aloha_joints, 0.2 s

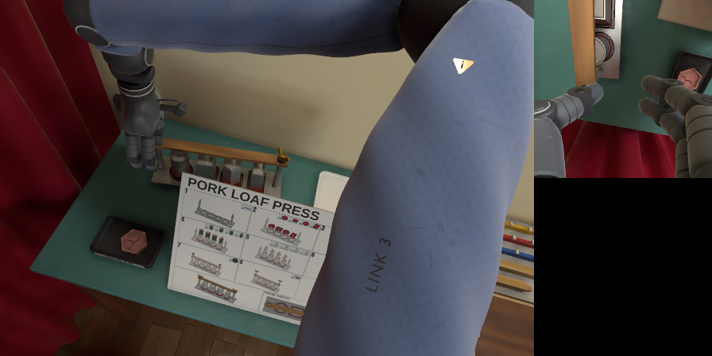R joints 119 13 -115 105 -65 23 -4, 708 57 993, 1 1 -100, -100 -7 -1, 45, tips 0 -36 177, 15 31 178, -15 32 178. Torso joints 629. Base. Camera 284 -190 1608, 56 -2 -83, 16 -98 13
[2.084, 0.230, -2.008, 1.827, -1.141, 0.395, -0.066, 0.30, 0.000, -0.036, 0.177, 0.015, 0.031, 0.178, -0.015, 0.032, 0.178, 0.629, 0.000, 0.000, 0.000]

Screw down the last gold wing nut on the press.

[2.072, 0.186, -1.993, 1.791, -1.147, 0.406, -0.054, 0.27, 0.000, -0.033, 0.176, 0.015, 0.031, 0.178, -0.015, 0.032, 0.178, 0.629, 0.000, 0.000, 0.000]
